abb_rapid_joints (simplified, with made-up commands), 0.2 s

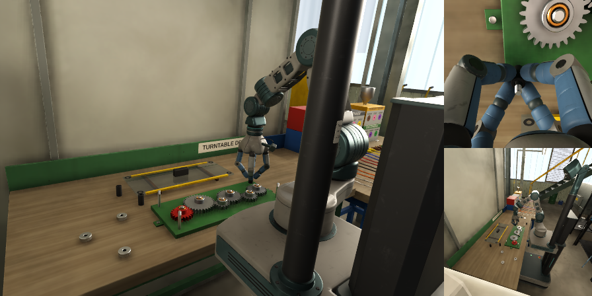R joints 77 -79 16 122 1 43 -43, 418 -153 47, -1 -1 -100, 71 71 -2, 13, tips 0 -17 155, 17 0 155, 0 16 154, -16 0 155. Torso joints 584. Base. Camera -290 505 443, 77 -56 -30, -57 -82 6
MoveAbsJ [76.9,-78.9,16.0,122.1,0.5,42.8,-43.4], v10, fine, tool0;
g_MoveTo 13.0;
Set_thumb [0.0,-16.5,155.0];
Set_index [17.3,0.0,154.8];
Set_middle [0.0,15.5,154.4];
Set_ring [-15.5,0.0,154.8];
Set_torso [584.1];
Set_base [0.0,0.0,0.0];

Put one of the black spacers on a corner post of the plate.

MoveAbsJ [76.9,-78.9,15.7,122.1,0.5,43.0,-43.5], v10, fine, tool0;
g_MoveTo 16.2;
Set_thumb [0.0,-17.7,154.8];
Set_index [19.3,0.0,154.8];
Set_middle [0.0,17.5,154.4];
Set_ring [-17.6,0.0,154.8];
